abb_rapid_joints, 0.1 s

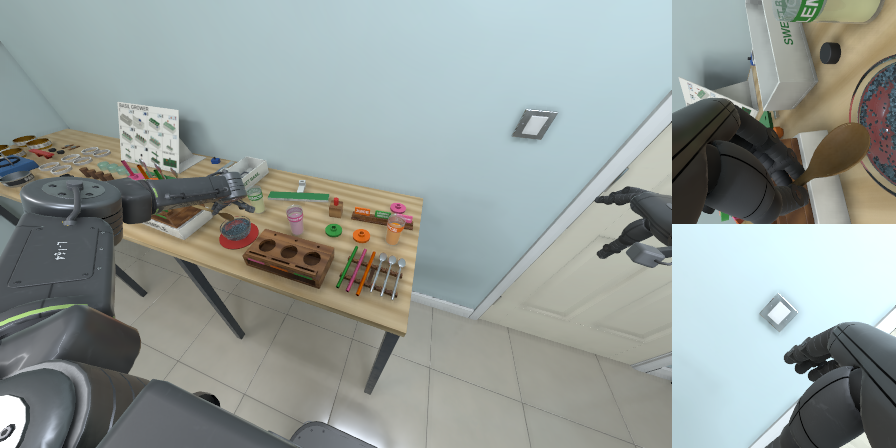R joints 130 81 -123 125 -140 48 -113, 547 -319 335, 53 0 -85, 85 0 53, 81, tips 13 -10 103, 18 89 104, 3 90 105, -11 90 102, -24 88 86. L joints 95 61 -121 73 43 -68 50, 542 593 126, -33 57 -76, -86 -50 0, 3, tips 13 -29 105, 19 -45 105, 6 -44 105, -8 -36 47, -18 -35 43. Torso joints 775. Base. Head 19 43. Camera 132 28 601, 69 24 -68, 33 -95 0
T_ROB_R: MoveAbsJ [129.9,80.6,-123.0,125.3,-140.5,48.0,-112.9], vmax, fine, tool0;
T_ROB_R: g_MoveTo 80.6;
T_ROB_R: Set_thumb [12.6,-10.4,103.3];
T_ROB_R: Set_index [17.7,89.0,104.3];
T_ROB_R: Set_middle [3.3,89.7,105.3];
T_ROB_R: Set_ring [-10.5,90.0,102.2];
T_ROB_R: Set_little [-23.7,87.9,85.7];
T_ROB_L: MoveAbsJ [95.1,61.1,-121.0,73.3,42.6,-68.0,50.0], vmax, fine, tool0;
T_ROB_L: g_MoveTo 2.7;
T_ROB_L: Set_thumb [12.8,-29.4,104.5];
T_ROB_L: Set_index [19.0,-44.9,105.1];
T_ROB_L: Set_middle [5.9,-44.4,104.9];
T_ROB_L: Set_ring [-8.4,-36.0,46.7];
T_ROB_L: Set_little [-18.3,-35.3,42.6];
Set_torso [775.5];
Set_base [0.0,0.0,0.0];
Set_head [19.1,43.0];

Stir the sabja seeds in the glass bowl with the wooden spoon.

T_ROB_R: MoveAbsJ [129.8,80.5,-123.0,125.2,-140.6,47.9,-112.8], vmax, fine, tool0;
T_ROB_R: Set_index [17.8,89.0,104.3];
T_ROB_R: Set_middle [3.3,89.6,105.3];
T_ROB_R: Set_ring [-10.6,89.9,102.2];
T_ROB_L: MoveAbsJ [90.6,54.1,-123.4,66.6,41.4,-70.4,49.7], vmax, fine, tool0;
T_ROB_L: g_MoveTo 0.0;
T_ROB_L: Set_thumb [14.8,-45.5,98.5];
T_ROB_L: Set_index [17.4,-36.0,101.3];
T_ROB_L: Set_middle [4.7,-36.6,100.9];
T_ROB_L: Set_ring [-8.5,-36.2,46.4];
T_ROB_L: Set_little [-18.0,-35.3,42.6];
Set_base [0.0,0.1,0.0];
